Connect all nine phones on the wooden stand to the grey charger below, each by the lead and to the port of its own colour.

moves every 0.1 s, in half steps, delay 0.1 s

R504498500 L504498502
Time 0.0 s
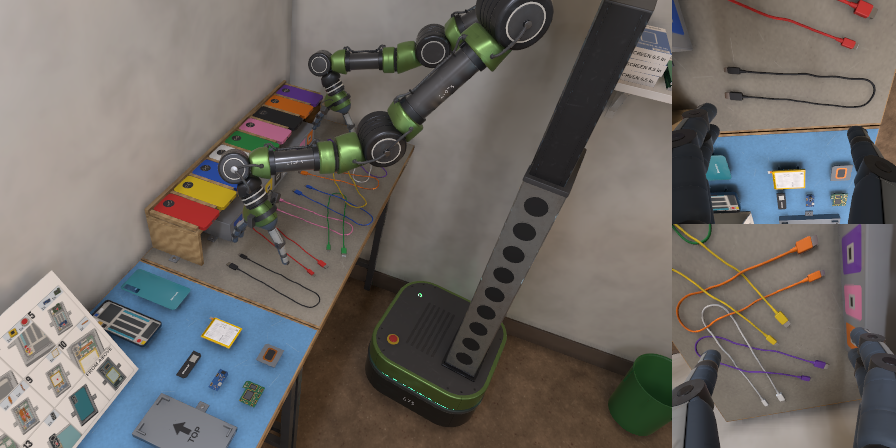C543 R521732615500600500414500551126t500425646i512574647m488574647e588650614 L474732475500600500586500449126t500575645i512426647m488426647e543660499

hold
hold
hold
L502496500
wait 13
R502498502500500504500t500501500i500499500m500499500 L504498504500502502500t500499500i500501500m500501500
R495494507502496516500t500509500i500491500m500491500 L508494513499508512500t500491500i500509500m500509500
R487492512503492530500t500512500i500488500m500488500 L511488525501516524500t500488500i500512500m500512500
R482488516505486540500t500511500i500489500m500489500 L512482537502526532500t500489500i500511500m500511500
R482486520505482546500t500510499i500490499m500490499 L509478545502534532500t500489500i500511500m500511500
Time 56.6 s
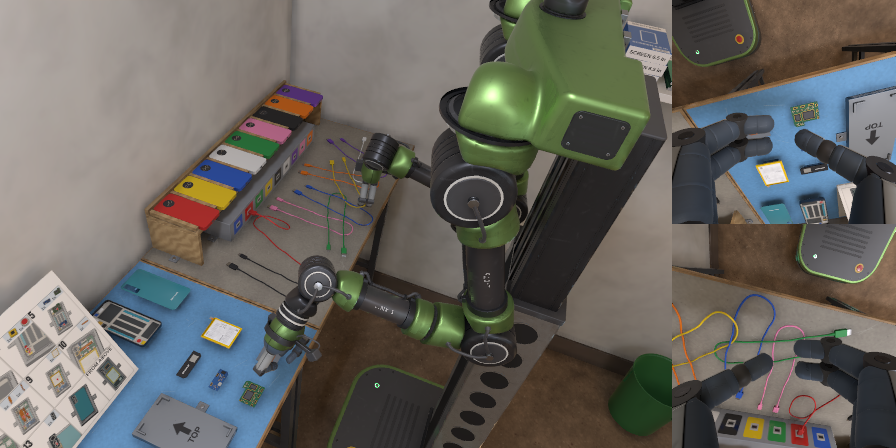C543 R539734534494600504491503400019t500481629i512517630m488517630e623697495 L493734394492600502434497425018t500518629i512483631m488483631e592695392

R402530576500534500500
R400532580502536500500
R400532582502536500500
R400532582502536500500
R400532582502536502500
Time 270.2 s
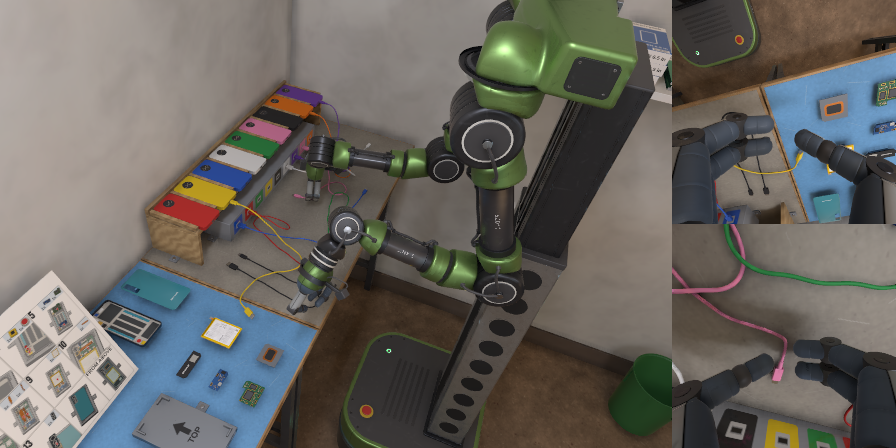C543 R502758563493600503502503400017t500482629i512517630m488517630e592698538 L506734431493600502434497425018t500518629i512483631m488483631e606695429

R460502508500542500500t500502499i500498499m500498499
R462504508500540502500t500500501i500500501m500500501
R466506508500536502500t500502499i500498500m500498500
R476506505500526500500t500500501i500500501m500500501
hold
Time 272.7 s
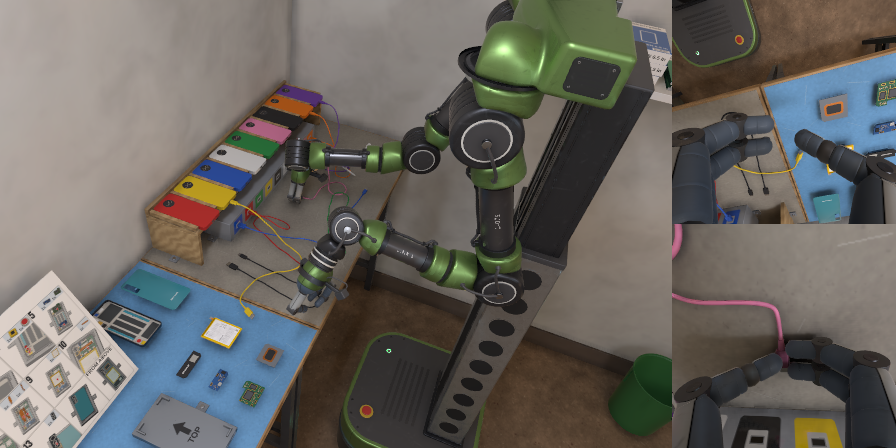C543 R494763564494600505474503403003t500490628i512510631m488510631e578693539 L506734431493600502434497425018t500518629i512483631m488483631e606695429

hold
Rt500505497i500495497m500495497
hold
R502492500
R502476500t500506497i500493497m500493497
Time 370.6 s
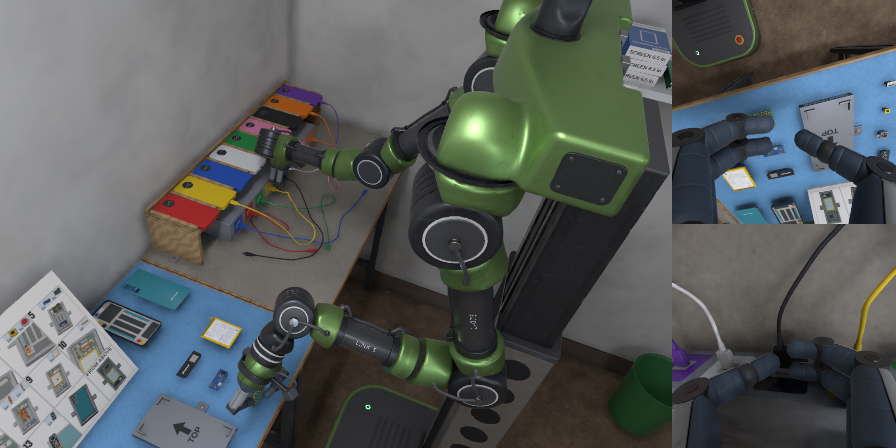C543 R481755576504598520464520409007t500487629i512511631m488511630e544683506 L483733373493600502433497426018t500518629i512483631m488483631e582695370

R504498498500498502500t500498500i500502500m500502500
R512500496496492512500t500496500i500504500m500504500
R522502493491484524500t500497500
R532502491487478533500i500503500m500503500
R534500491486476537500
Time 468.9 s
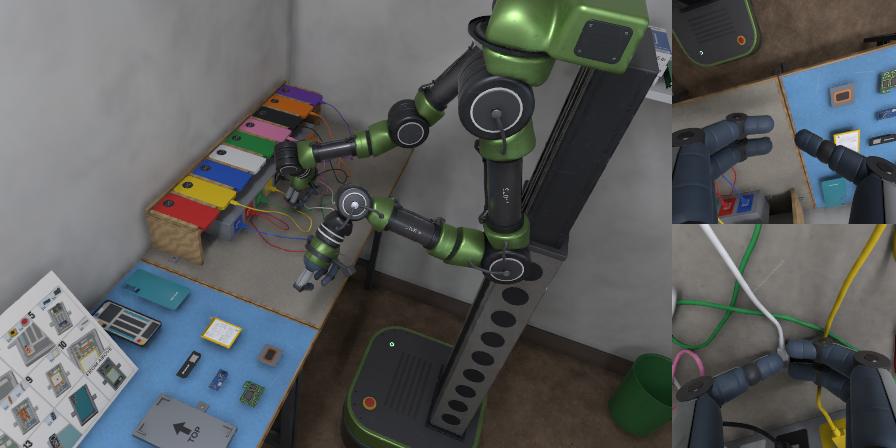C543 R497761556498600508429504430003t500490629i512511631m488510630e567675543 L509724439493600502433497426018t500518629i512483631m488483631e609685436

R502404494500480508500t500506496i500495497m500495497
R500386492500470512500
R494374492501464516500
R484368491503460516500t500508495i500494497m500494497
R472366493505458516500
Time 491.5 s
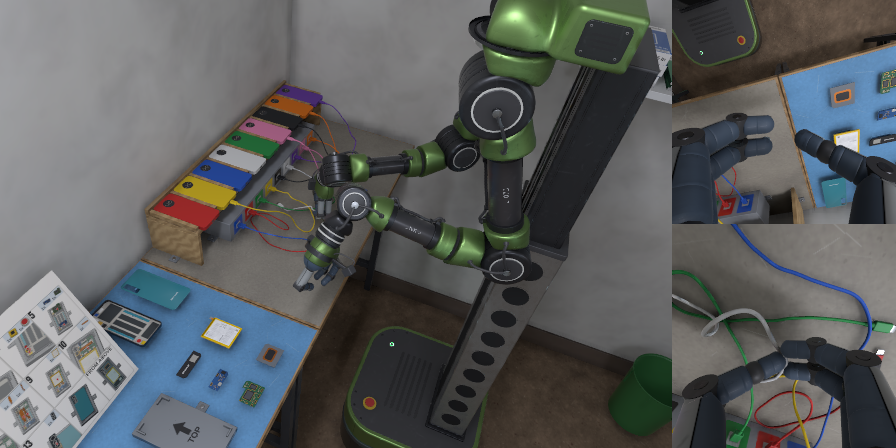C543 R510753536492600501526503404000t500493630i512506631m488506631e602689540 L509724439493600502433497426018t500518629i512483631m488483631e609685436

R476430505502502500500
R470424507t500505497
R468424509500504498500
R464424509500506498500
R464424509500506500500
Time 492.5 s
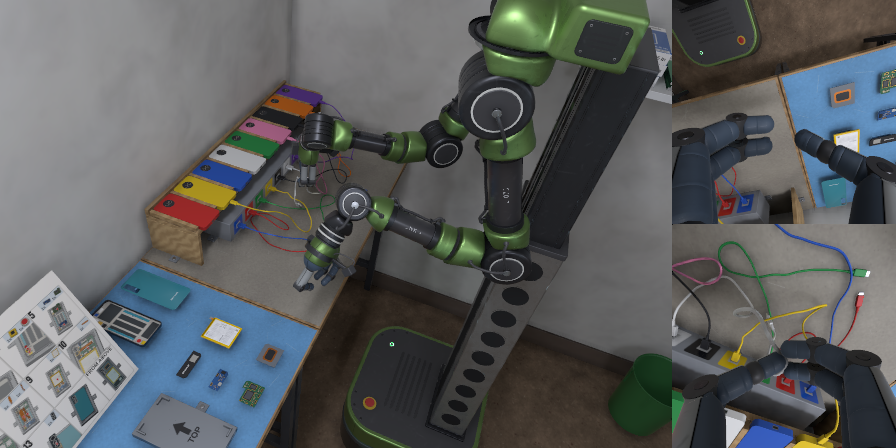C543 R496723539493600502519503402000t500493630i512506631m488506631e586685538 L509724439493600502433497426018t500518629i512483631m488483631e609685436

R492478504
hold
hold
R502498500
hold
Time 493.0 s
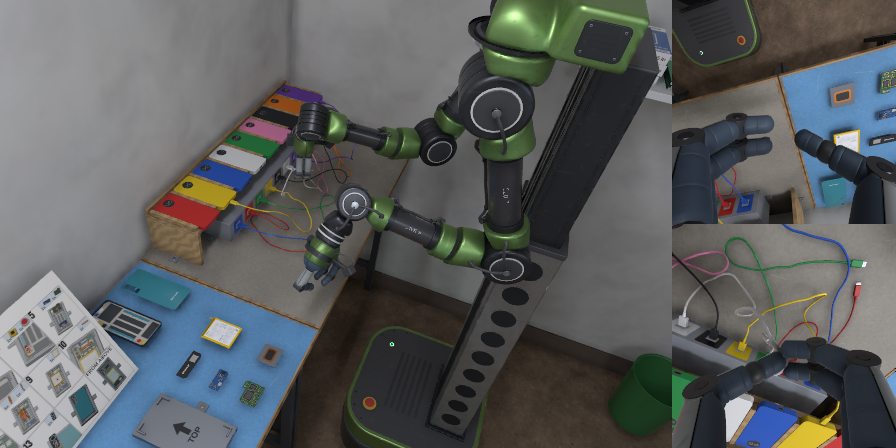C543 R494720539493600502519503402000t500493630i512506631m488506631e584684538 L509723439493600502433497426018t500518629i512483631m488483631e609685436

hold
hold
hold
hold
hold
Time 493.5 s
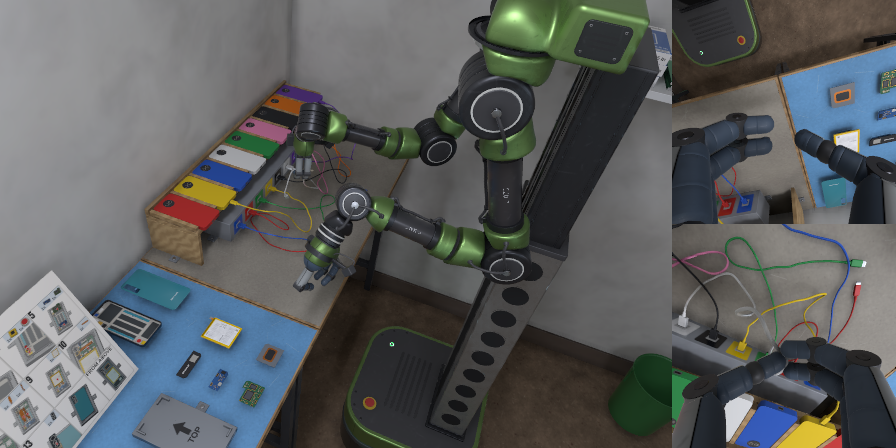C543 R494720539493600502519503402000t500493630i512506631m488506631e584684538 L509724439493600502433497426018t500518629i512483631m488483631e609685436

hold
hold
hold
hold
hold
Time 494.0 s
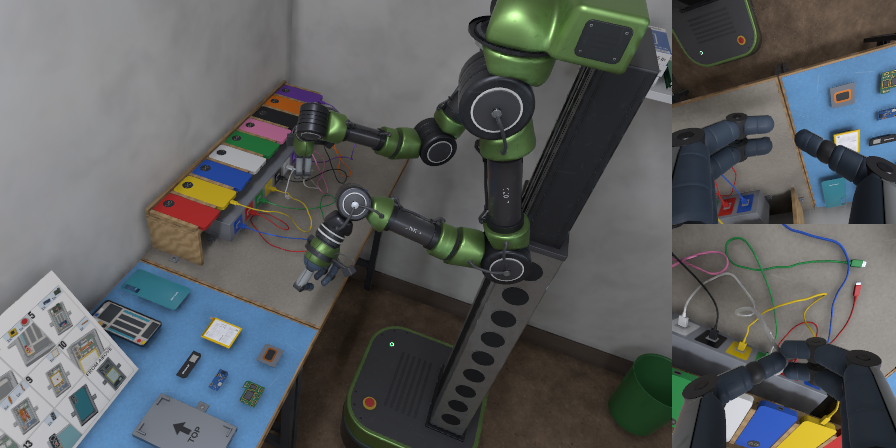C543 R494720539493600502519503402000t500493630i512506631m488506631e584684538 L509724439493600502433497426018t500518629i512483631m488483631e609685436

R504482500
R506464500500502502500
R512446506
R517440517500504502500
R529450533500504500500
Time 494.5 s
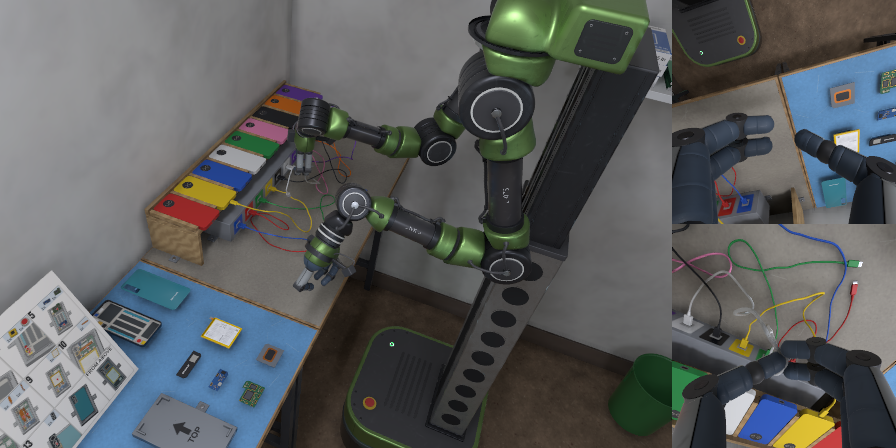C543 R495713540492600502518503402000t500493630i512506631m488506631e584684538 L509724439493600502433497426018t500518629i512483631m488483631e609685436

R536468547500504500500
R542492556500504500500
R540512558500504500500
R534536549
R527552539
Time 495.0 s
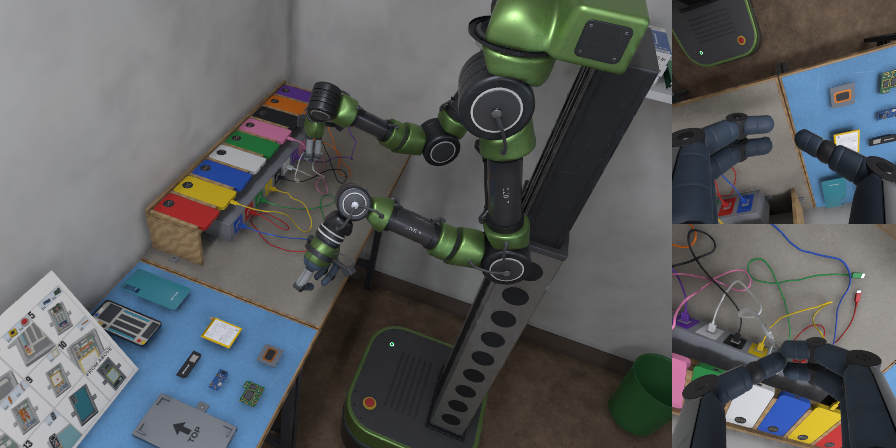C543 R502711549492600502515503401000t500493630i512506631m488506631e590686541 L509723439493600502433497426018t500518629i512483631m488483631e609685436

R519558525502502500500
R513554517
R508536508
hold
hold
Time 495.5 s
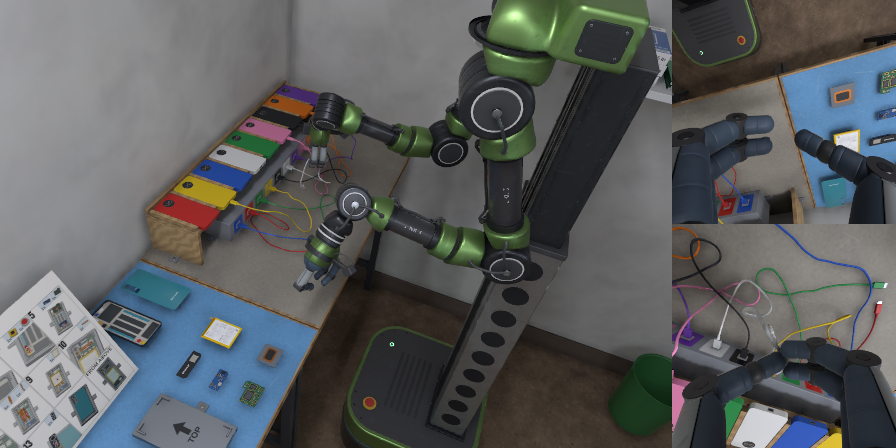C543 R505721554492600503514504401000t500493630i512506631m488506631e595688542 L509723439493600502433497426018t500518629i512483631m488483631e609685436

hold
hold
hold
R500516498500496500500
R500534494498494500500
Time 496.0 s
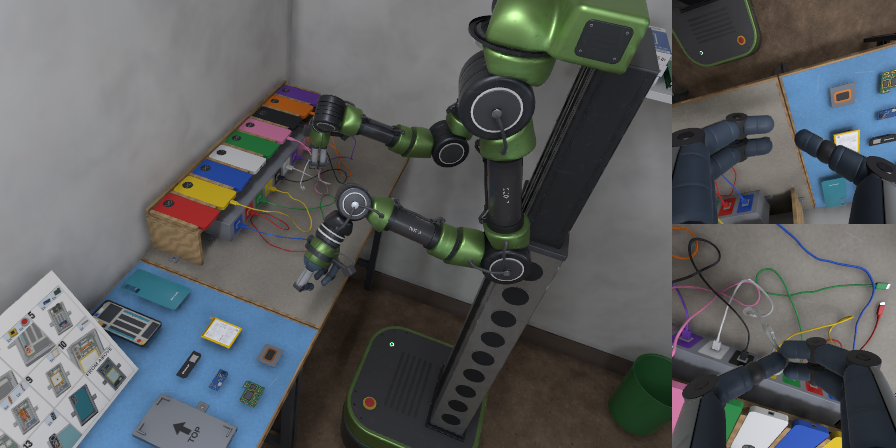C543 R505722554492600503514504401000t500493630i512506631m488506631e595688542 L509723439493600502433497426018t500518629i512483631m488483631e609685436

R504554492498488500500
R512562490498484500500
R524564491500482500500
R536562491500480500500
R544560492500480500500
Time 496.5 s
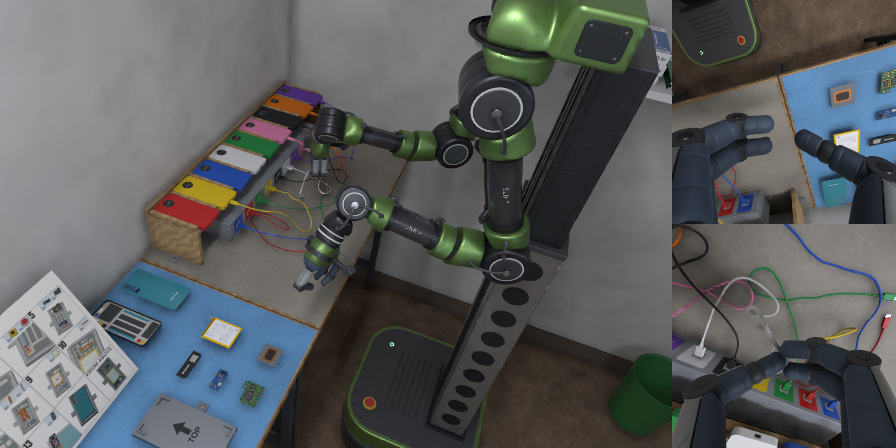C543 R507733552493600501523503403000t500493630i512506631m488506631e601689543 L509724439493600502433497426018t500518629i512483631m488483631e609685436

R550558492500480500500
R552556492500482502500
R552554492500482502500
R552552492500484500500
R552552492500484500500
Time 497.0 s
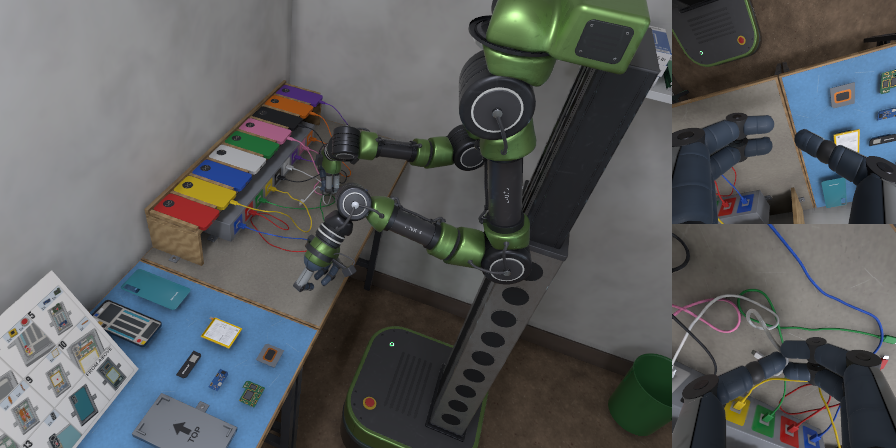C543 R516745551492600501536503407000t500493630i512506631m488506631e614690544 L509723439493600502433497426018t500518629i512483631m488483631e609685436

R550548492500486500500
R546542494500488500500
R532528495
hold
hold
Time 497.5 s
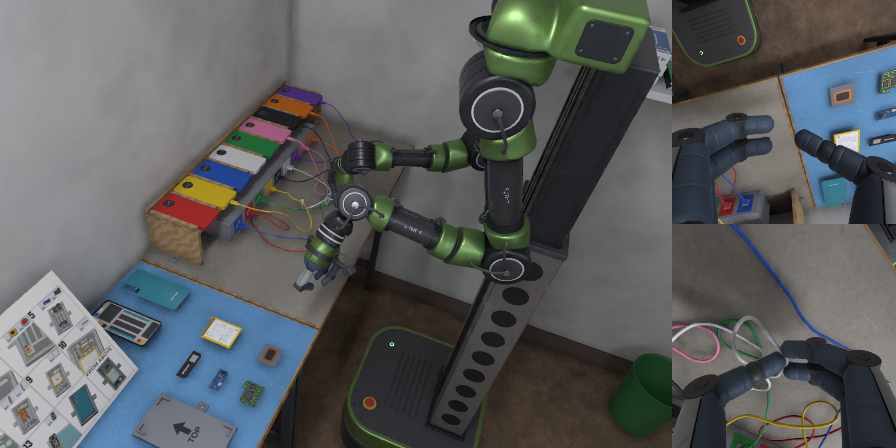C543 R525754549493600500544503410000t500493630i512506631m488506631e622690545 L509723439493600502433497426018t500518629i512483631m488483631e609685436

hold
hold
hold
hold
hold
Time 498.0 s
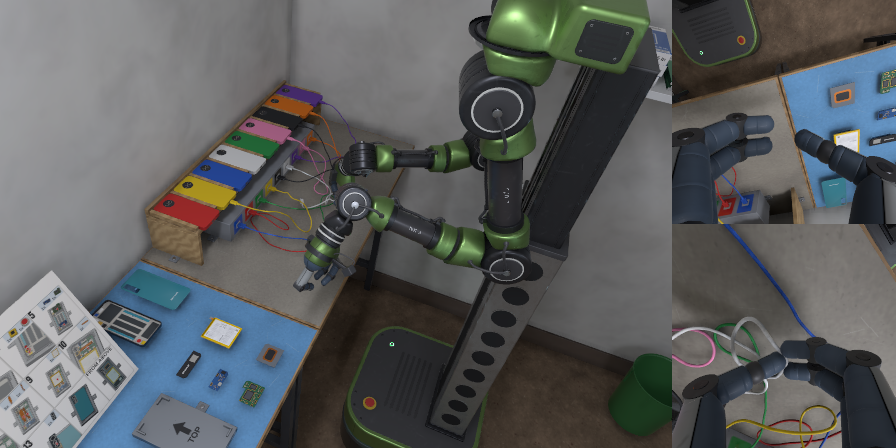C543 R525754549493600500544503410000t500493630i512506631m488506631e622690545 L509723439493600502433497426018t500518629i512483631m488483631e609685436

R500500500
hold
hold
hold
hold
R504498512500486502500
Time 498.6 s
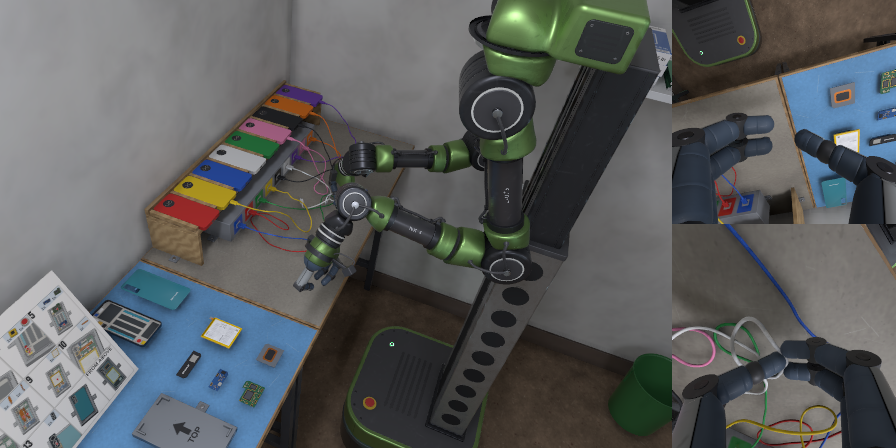C543 R525754549493600500544503410000t500493630i512506631m488506631e622690545 L509723439493600502433497426018t500518629i512483631m488483631e609685436

R505498526500472502500
R509498538500462502500
R508500542498458500500
R504500544498456500500
R502500544500456500500
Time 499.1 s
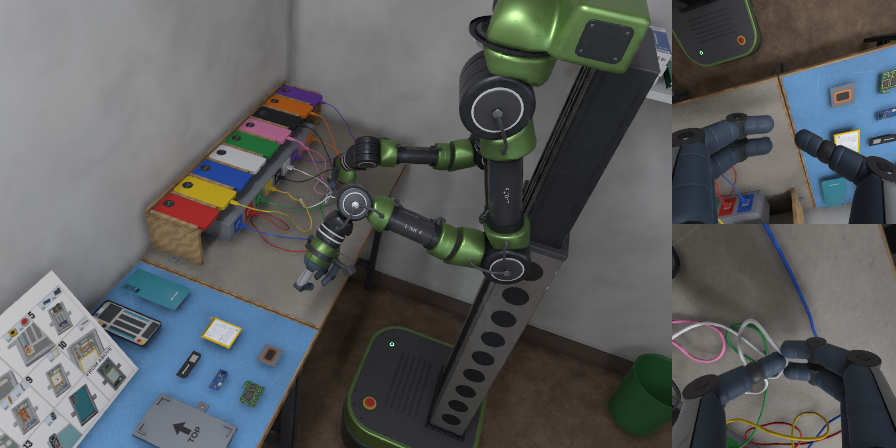C543 R526754556493600497565502424000t500493630i512506631m488506631e627690545 L509723439493600502433497426018t500518629i512483631m488483631e609685436

R498502544500456502500
R496504544502456502500
R494506544500456502500
R492506540502458502500
R495504530502470502500
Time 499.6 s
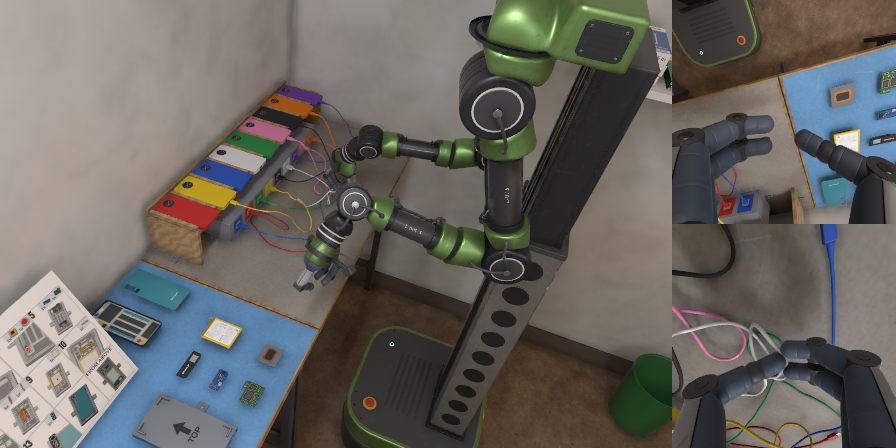C543 R525755565494600495586503450000t500493630i512506631m488506631e628690543 L509723439493600502433497426018t500518629i512483631m488483631e609685436

hold
hold
R500498500500498500500
hold
hold
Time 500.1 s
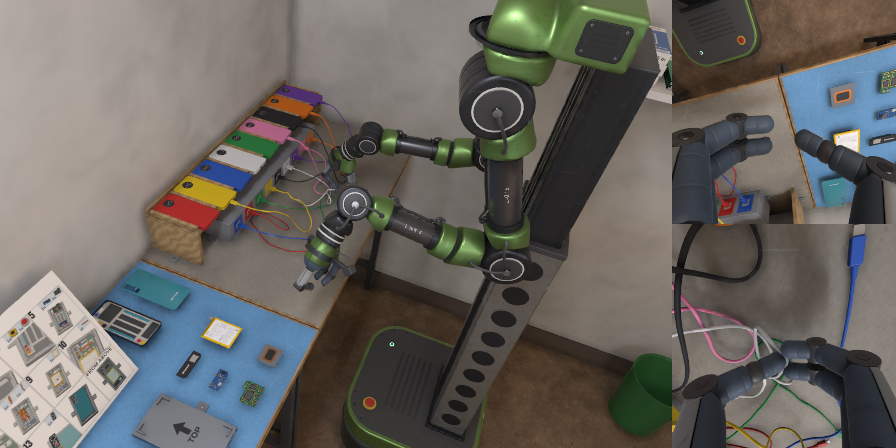C543 R524755567494600495589503454000t500493630i512506631m488506631e627690542 L509723439493600502433497426018t500518629i512483631m488483631e609685436

R502500500
hold
hold
R502512500
R502522500i500497498
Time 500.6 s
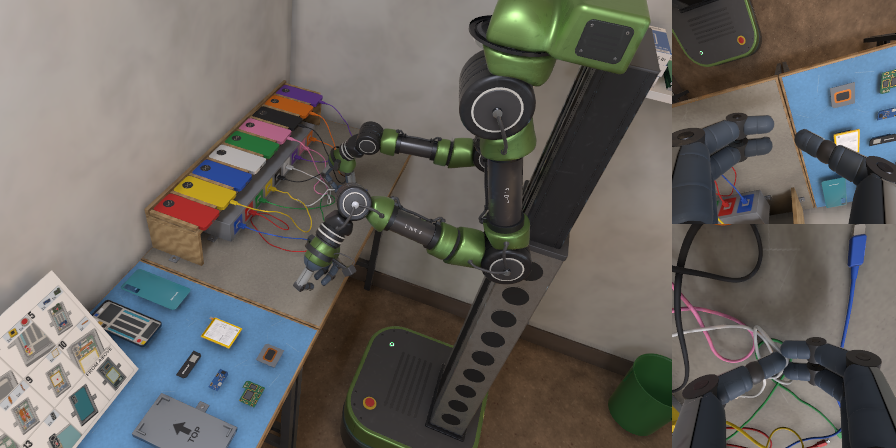C543 R524756567494600495589503454000t500493630i512506631m488506631e627690542 L509723439493600502433497426018t500518629i512483631m488483631e609685436

R502520500t500499498i500502499m500502499
Rt500490499i500511500m500511500
Rt500483500i500517500m500517500
Rt500484500i500517500m500517500
R502500498t500490500i500510500m500510500
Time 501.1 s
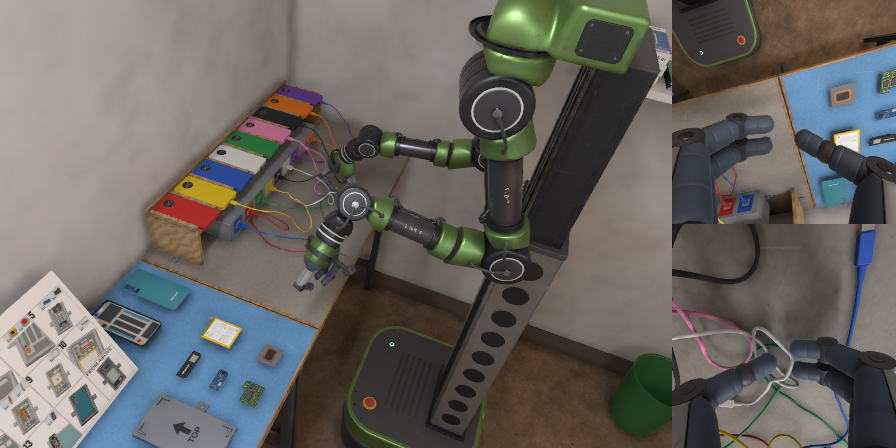C543 R524759567494600495589503454024t500479630i512520631m488520631e627690542 L509723439493600502433497426018t500518629i512483631m488483631e609685436

hold
hold
R502498500t500498500i500502500m500502500
R502490500
R502478500t500499500i500501500m500501500
R502460500
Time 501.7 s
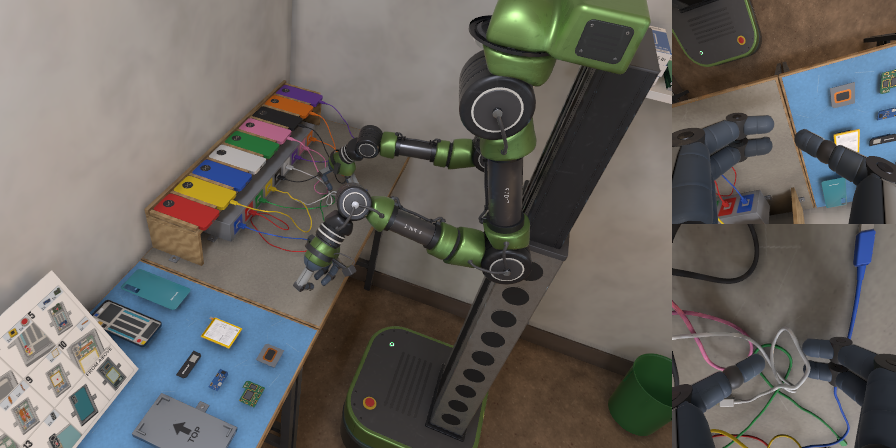C543 R525758567494600495589503454034t500474629i512525631m488525631e627690542 L509723439493600502433497426018t500518629i512483631m488483631e609685436

R500444500500502500500t500503500i500497500m500497500
R498428498500504500500t500502499i500498499m500498499
R496422496500508500500t500502500i500498500m500498500
R498440498t500502499m500498499
R500466498t500499500i500500501m500500501
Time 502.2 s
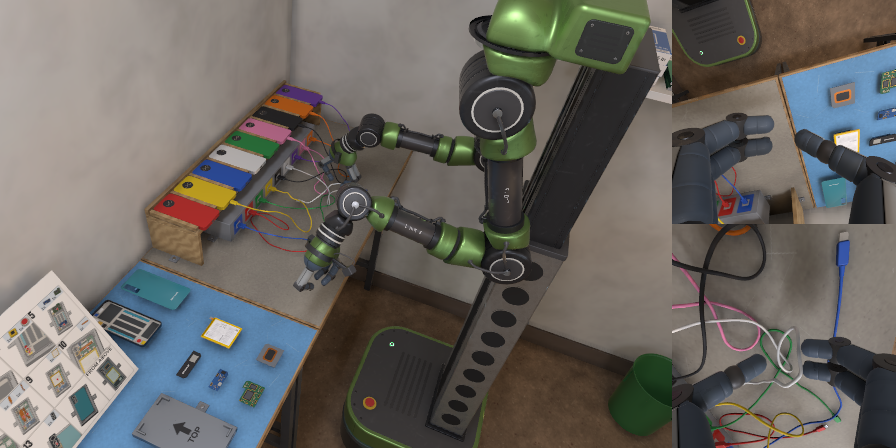C543 R524746566493600495587503452030t500476629i512523630m488523630e628690542 L509723439493600502433497426018t500518629i512483631m488483631e609685436

Rt500502500i500498500m500499500
R500496500t500500501i500499500
hold
hold
hold
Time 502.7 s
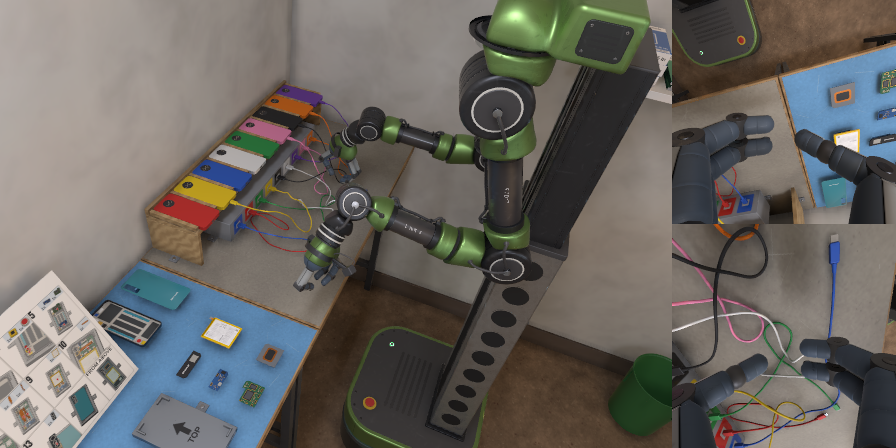C543 R524743566493600495587503451029t500476630i512522631m488522630e627690543 L509723439493600502433497426018t500518629i512483631m488483631e609685436

hold
R494498496500516500500t500505500i500495500m500495500
R484496489500532500500
R476496487500542500500t500505500i500495500m500495500
R475496485502546500500t500501500i500499500m500499500
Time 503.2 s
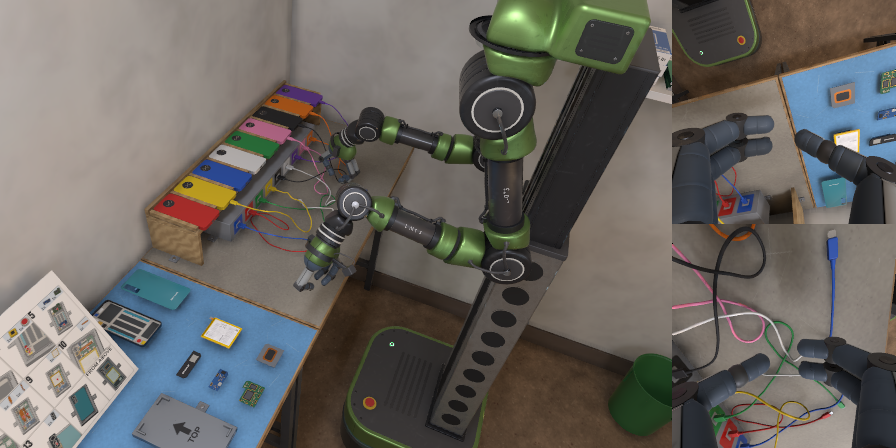C543 R522743566493600496581503442021t500480630i512518631m488518630e625690543 L509723439493600502433497426018t500518629i512483631m488483631e609685436

R472496487502548500500t500503498i500498499m500498499
R474496487502550500500t500501500i500499500m500499500
R474496489500550500500t500503498i500498499m500498499
R476496489500548500500t500503499i500498499
R474496489500548500500t500501501i500499501m500499501
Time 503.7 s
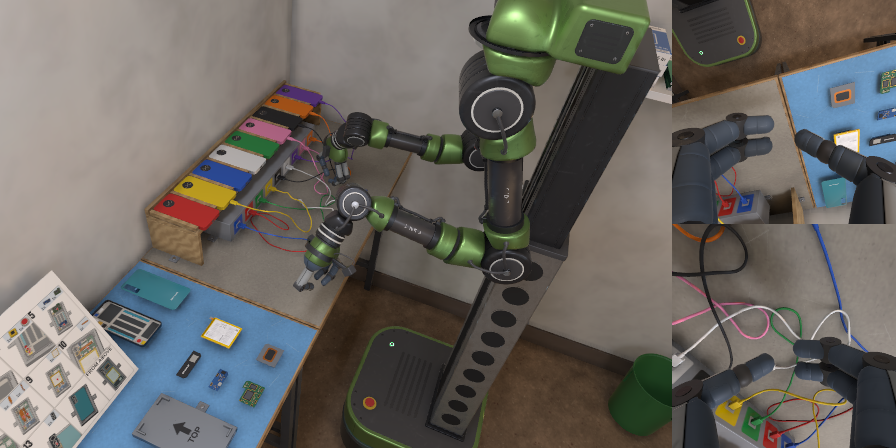C543 R517742563492600499557503418016t500483628i512516630m488516630e616690545 L509723439493600502433497426018t500518629i512483631m488483631e609685436

R476498489500548500500t500500501i500499500m500499500
R476500491500548500500t500499501i500501501m500501501
R478500493500548500500i500499500m500500501
R478500493502548500500i500500501
R480502495502548500500i500499500m500499500
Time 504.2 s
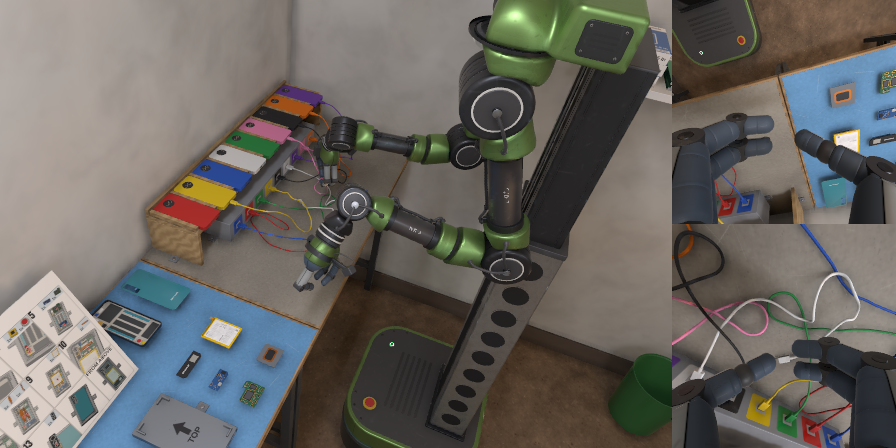C543 R512742561492600501526503403015t500484629i512515631m488516631e606690544 L509723439493600502433497426018t500518629i512483631m488483631e609685436

R480502495500548500500i500500499
R480504495500548500500i500500499
R480504495498550500500
R482504495498550502500i500500501
R482506497498548504500
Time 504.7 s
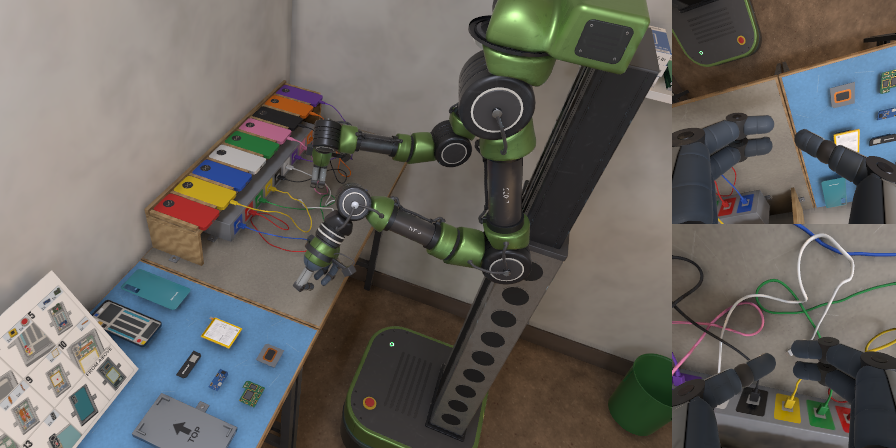C543 R507743560493600504491503400014t500484629i512515630m488515631e595687544 L509723439493600502433497426018t500518629i512483631m488483631e609685436

R482508497498548504500
R484510497498548504500
R484510497498548506500
R484512497498548508500
R486516497498548508500
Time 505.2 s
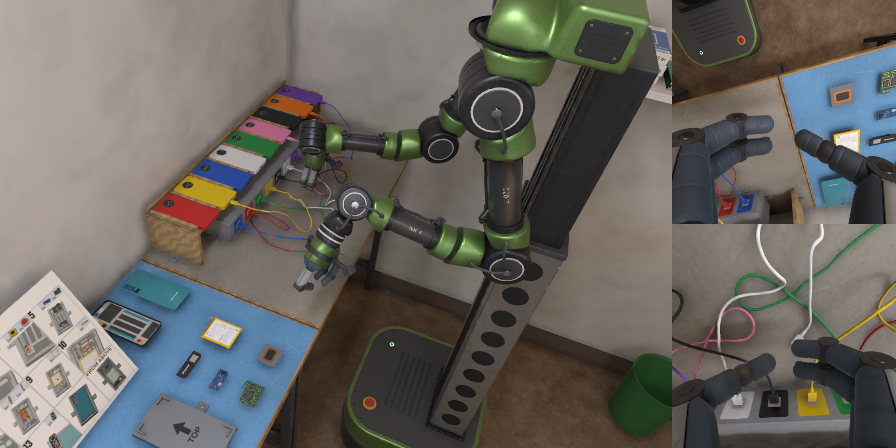C543 R503745560491599505458501409014t500484629i512515631m488515631e586685544 L509723439493600502433497426018t500518629i512483631m488483631e609685436

R486518497498548506500
R488522498498548504500
R488526498498548502500
R490530498496546498500
R490530498498544490500
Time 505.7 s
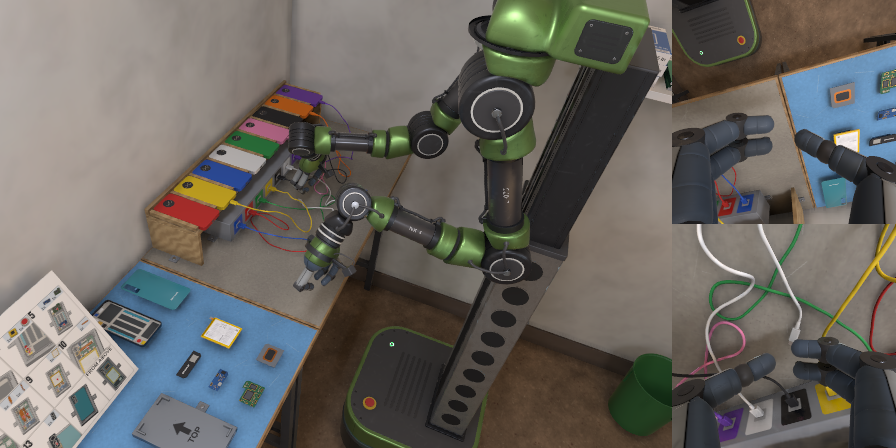C543 R500751559490599507427498431014t500484629i512515631m488515631e578681544 L509723439493600502433497426018t500518629i512483631m488483631e609685436

R492526498499540484500
R496518498501530486500
R500508500
hold
hold
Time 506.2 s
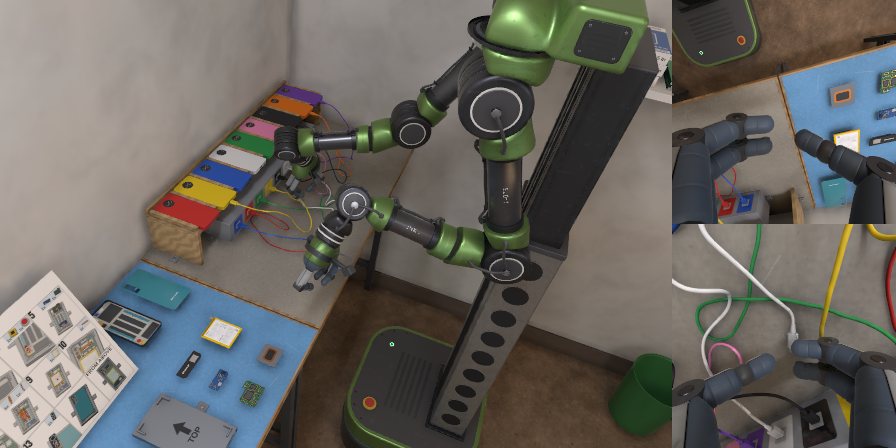C543 R499755559499600508416504447014t500484629i512515631m488515631e567676545 L509724439493600502433497426018t500518629i512483631m488483631e609685436

hold
hold
R500512500498502500500
R498524500498506500500
R496530498498508500500
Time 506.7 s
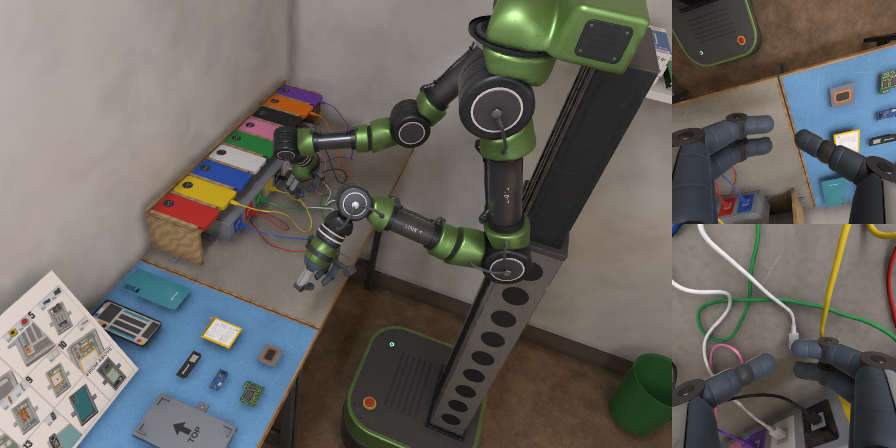C543 R498756559500600507415504448014t500484629i512515631m488515631e566675545 L509723439493600502433497426018t500518629i512483631m488483631e609685436

R492526496
R490516494500504502500
R490508494500504502500
hold
R498500498500502500500m500501500
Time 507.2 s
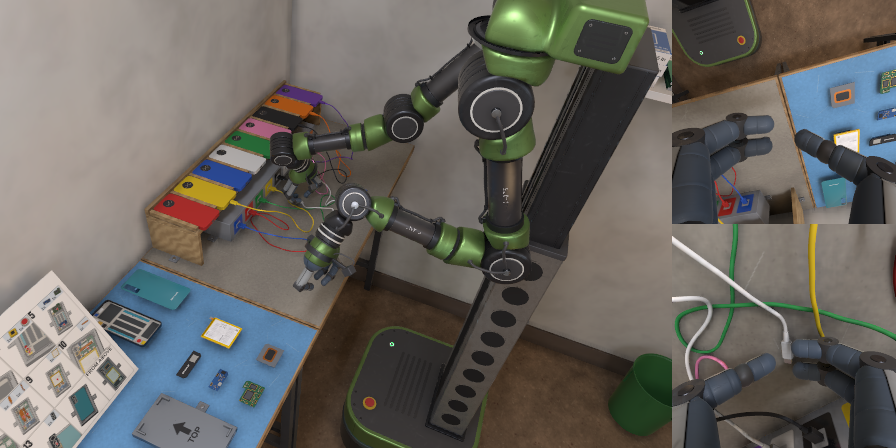C543 R497760558500600507413503451014t500484629i512515631m488514630e561671545 L509724439493600502433497426018t500518629i512483631m488483631e609685436

hold
hold
hold
R504496500494500512500m500502501
R506496502487498524500
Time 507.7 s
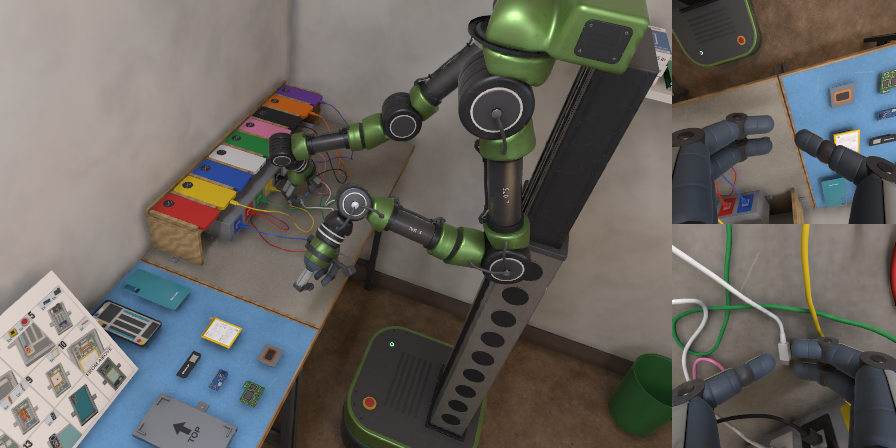C543 R496760558500600507413503451014t500484629i512515631m488514630e562672545 L509724439493600502433497426018t500518629i512483631m488483631e609685436

R510496502483498533500
R510496504483498535500
R506502502487500526500
R502510500
R498516500
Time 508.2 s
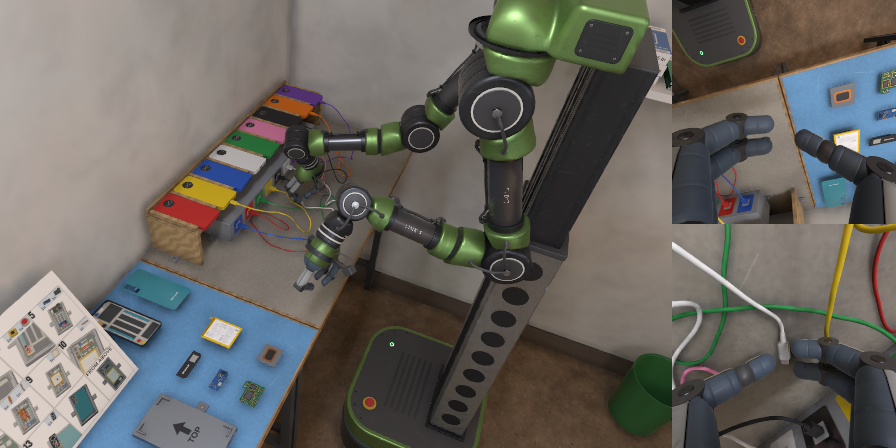C543 R497760558480598497415481451014t500484629i512515631m488516631e577681547 L509723439493600502433497426018t500518629i512483631m488483631e609685436

R496518500
hold
hold
R502500500500500502500
Rt500504501i500495500m500496500
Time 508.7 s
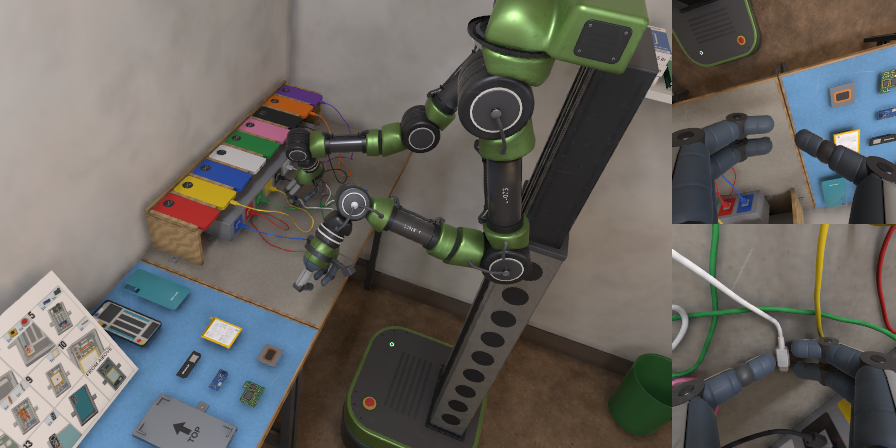C543 R496763558479598496415480451014t500484629i512515631m488516631e576680547 L509724439493600502433497426018t500518629i512483631m488483631e609685436

Rm500495500
Rt500505500i500494499m500495499
Rt500506500i500494500m500495500
Rt500500499i500500499m500495500
Rt500504497i500496498m500497499
